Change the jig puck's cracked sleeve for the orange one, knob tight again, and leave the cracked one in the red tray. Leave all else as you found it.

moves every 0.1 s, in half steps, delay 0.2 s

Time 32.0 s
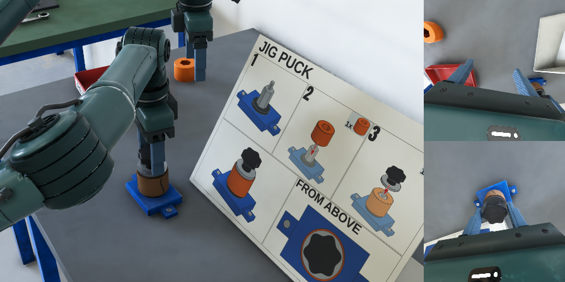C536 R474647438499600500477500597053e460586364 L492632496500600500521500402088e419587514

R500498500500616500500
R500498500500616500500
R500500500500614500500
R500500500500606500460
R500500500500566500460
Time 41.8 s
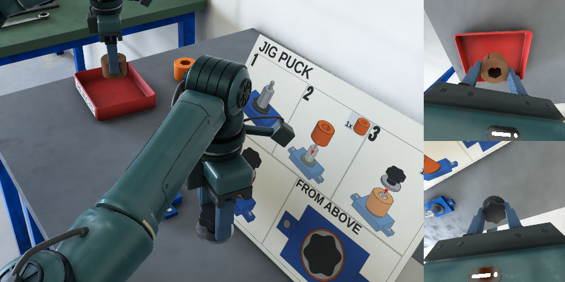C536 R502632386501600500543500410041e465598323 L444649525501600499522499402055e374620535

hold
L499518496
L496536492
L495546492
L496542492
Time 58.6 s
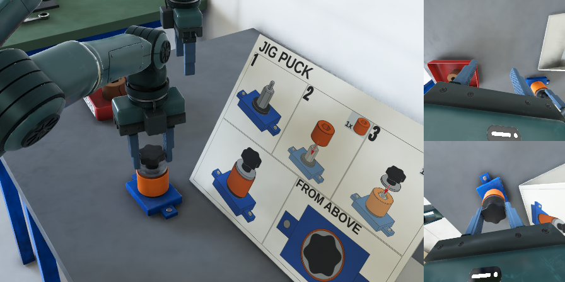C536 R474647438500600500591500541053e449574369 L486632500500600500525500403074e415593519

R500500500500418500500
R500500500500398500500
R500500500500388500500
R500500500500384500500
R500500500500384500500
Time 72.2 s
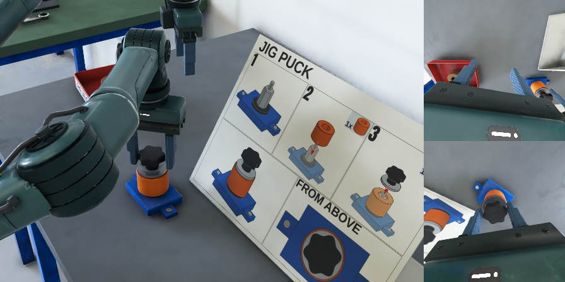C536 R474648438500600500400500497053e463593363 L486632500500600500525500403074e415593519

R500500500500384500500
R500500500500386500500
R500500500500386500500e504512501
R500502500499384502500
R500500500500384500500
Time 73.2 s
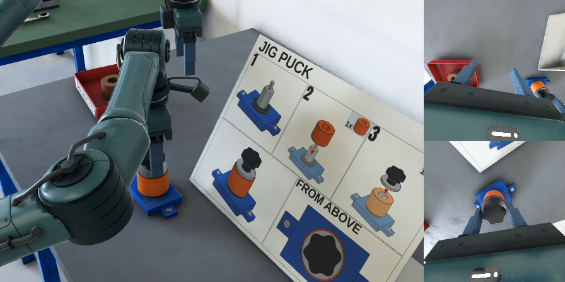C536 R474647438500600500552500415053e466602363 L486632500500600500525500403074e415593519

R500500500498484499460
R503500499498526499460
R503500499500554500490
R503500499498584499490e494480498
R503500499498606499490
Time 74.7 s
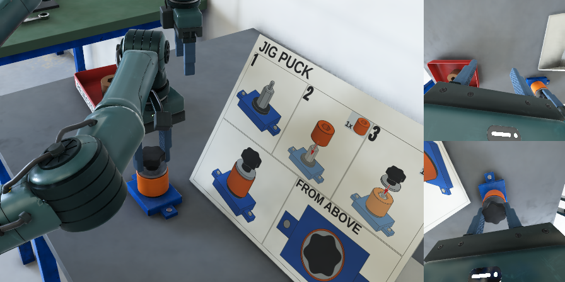C536 R474648438500600500408500462041e464593363 L486632500500600500525500403074e415593519

R503498499500618500500
R503498499500618500500
R503498499500618500500
R503498499500618500500
R503498499500620500500
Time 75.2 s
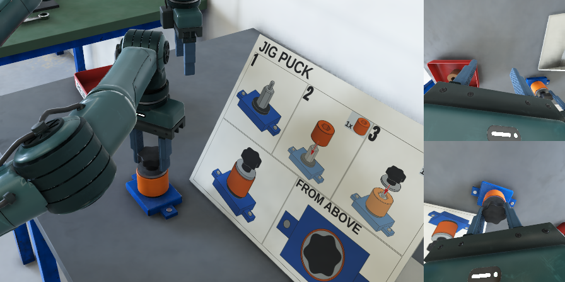C536 R474648438500600500421500561041e461588364 L486632500500600500525500403074e415593519

R502498501500618500500e480470508
R502498501500618500500
R502498501502618501500
R502498501502618501500
R502498501500616500500
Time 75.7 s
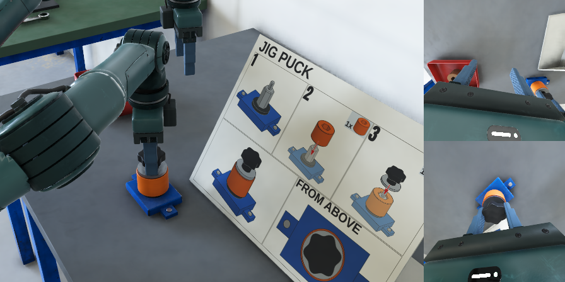C536 R474648438500600500513500599041e456581366 L486632500500600500525500403074e415593519

R502498501500616500500
R502498501500610500500
R502498501500570500500
R502498501500528500500
hold
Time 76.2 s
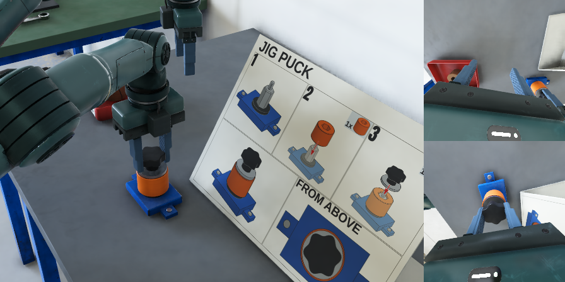C536 R474648438500600500591500542041e451576368 L486632500500600500525500403074e415593519

hold
R502496501500496500512
R502496501500488500500
R500498500500468500500
R500502500500444500500e508508495
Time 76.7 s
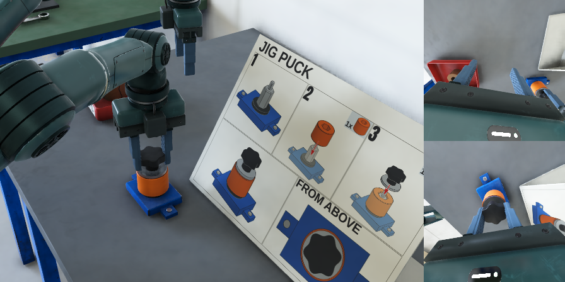C536 R474648438500600500592500539048e451576368 L486632500500600500525500403074e415593519

R501502498500416500500
R500500500500396500500
R500500500500388500500
R500500500500386500500
R500500500500384500500
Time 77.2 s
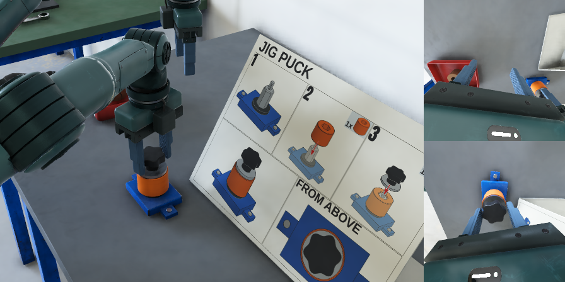C536 R474648438500600500547500588053e456580366 L486632500500600500525500403074e415593519

R500502500500384500500
R500502500500384500500
R500500500500386500500
R500500500500386500500e510518495
R500500500500384500500
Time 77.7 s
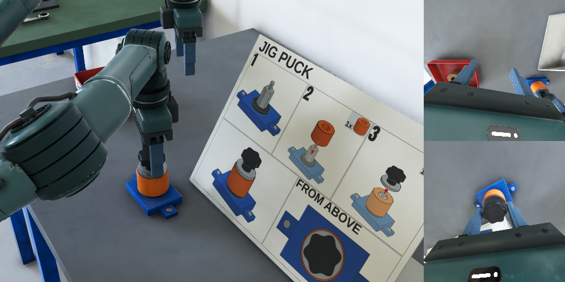C536 R474648438500600500447500585053e461588364 L486632500500600500525500403074e415593519

R500500500500384500500
R500500500500386500500
R500502500500386500500
R500500500500384500500
R500500500500384500500
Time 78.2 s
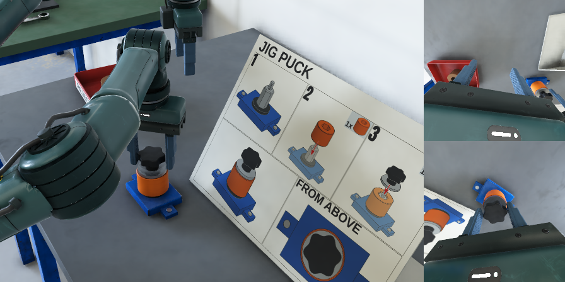C536 R474648438500600500400500498053e463593363 L486632500500600500525500403074e415593519

R500500500500384500500
R500502500500384500500
R500502500500384500500e504512499
R500500500500386500500
R498498499500386500500
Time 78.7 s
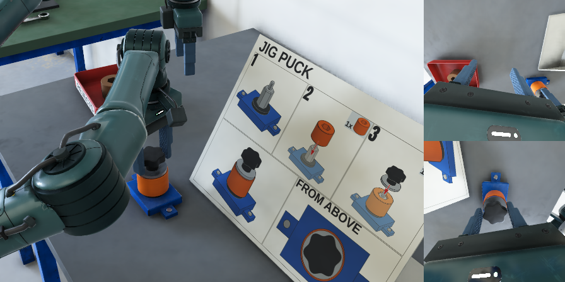C536 R474648438500600500452500412053e465598363 L486632500500600500525500403074e415593519

R500500500500384500500
R500500500500384500500
R500502500498386499500
R500500500498394499460
R500500500500434500460
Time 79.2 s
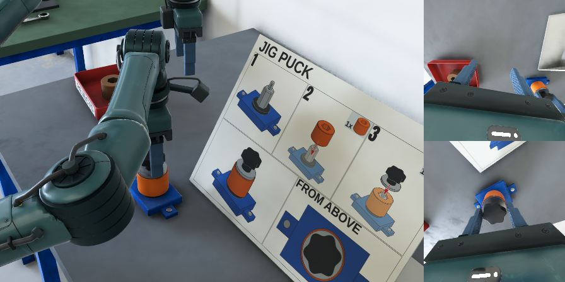C536 R474648438500600500552500414053e467602363 L486632500500600500525500403074e415593519

R500500500500482500460
R500500500500522500460
R501500498500550500490
R501500498500580500490
R501500498500602500490e494480498
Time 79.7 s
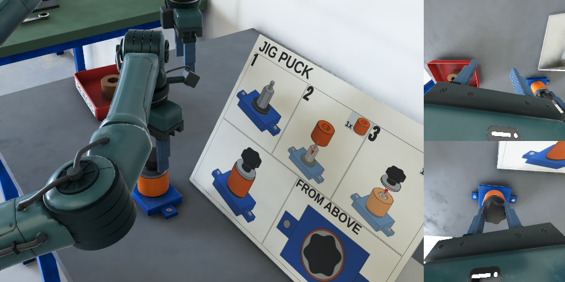C536 R474648438500600500573500432041e467603363 L486632500500600500525500403074e415593519

R501500498500614500500
R501500498500616500500
R501500498500616500500
R501500498500616500500
R501500498500616500500
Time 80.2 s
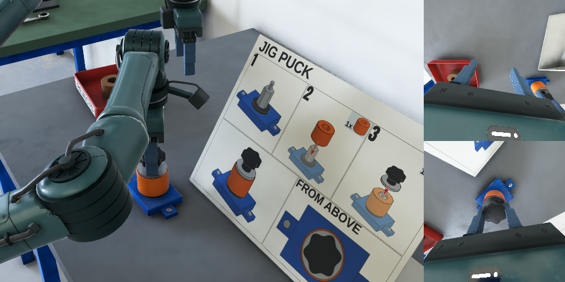C536 R474648438500600500489500401041e465598363 L486632500500600500525500403074e415593519

R502500501500616500500
R502500501500618500500
R502500501500616500500e491478501
R502500501500616500500
R502500501500616500500
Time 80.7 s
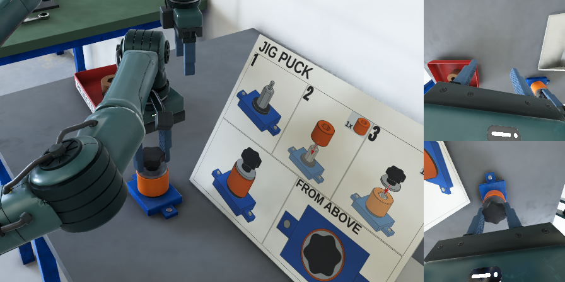C536 R474648438500600500408500460041e464594363 L486632500500600500525500403074e415593519

R502500501500616500500
R502500501500616500500
R502500501500616500500e486474503
R502500501500618500500
R502500501500618500500
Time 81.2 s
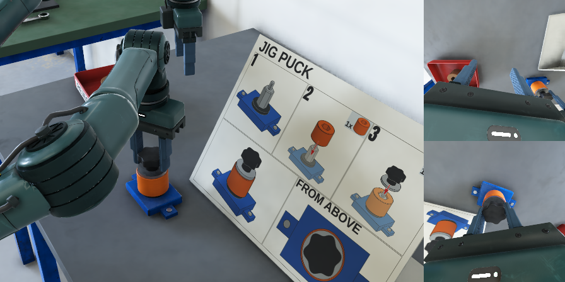C536 R474648438500600500419500559041e461589364 L486632500500600500525500403074e415593519

R502500501500612500500
R503500499500586500500
R503500499500558500500
R503498499500544500500
R503498499500542500500
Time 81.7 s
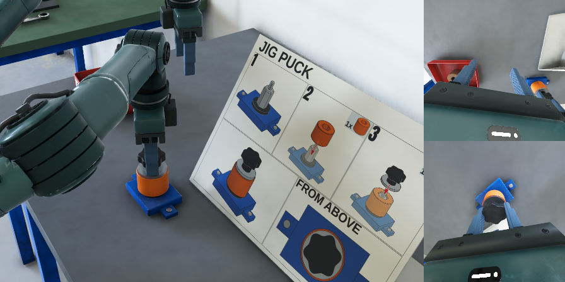C536 R474648438500600500501500600041e458584365 L486632500500600500525500403074e415593519

R503498499500542500500
R503498499500540500500
R503498499500526500500
hold
hold
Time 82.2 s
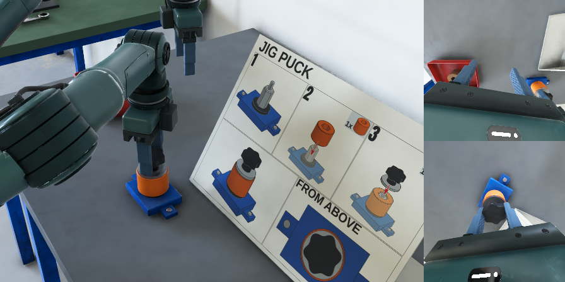C536 R474648438500600500531500595041e457582365 L486632500500600500525500403074e415593519

R503498499501502498527
R503494499501500498531
R503472499500500500500
R499448497500500500526e484476498
R494424487
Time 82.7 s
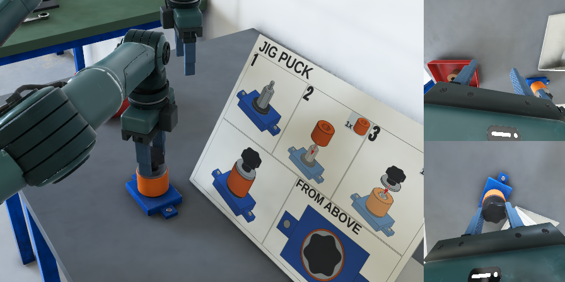C536 R474646437500600500532500595060e456581365 L486632500500600500525500403074e415593519

R489414466
R481430436
R473456411
R468472401
R469476404499500502500
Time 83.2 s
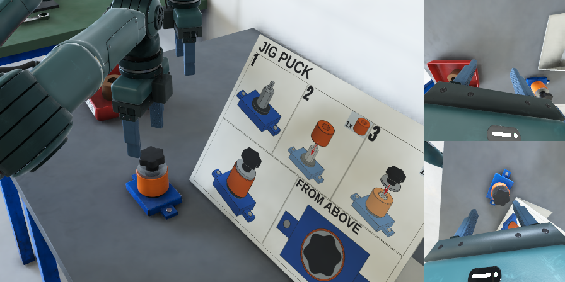C536 R471629428501600500532499595077e452571352 L486632500500600500525500403074e415593519

R476482425
R484488450
R492496476
hold
hold
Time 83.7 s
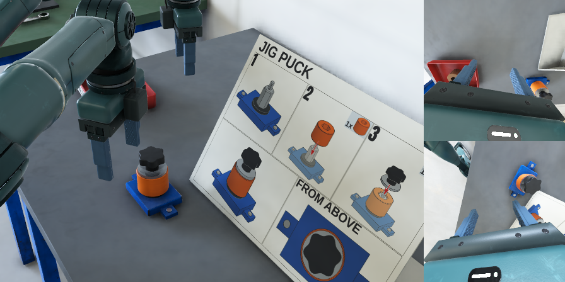C536 R465624409500600501533499595077e449568335 L486632500500600500525500403074e415593519

R500500500
hold
hold
hold
hold
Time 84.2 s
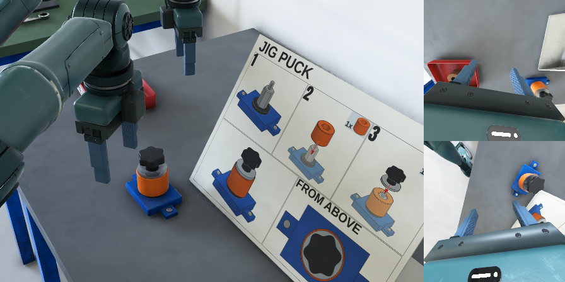C536 R465624408500600500533500595077e449568335 L486632500500600500525500403074e415593519

hold
hold
hold
hold
hold
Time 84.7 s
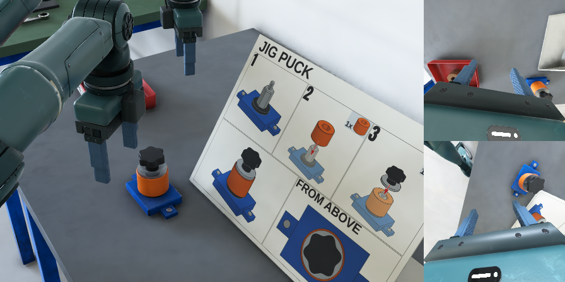C536 R465624408500600500533500595077e449568335 L486632500500600500525500403074e415593519

done
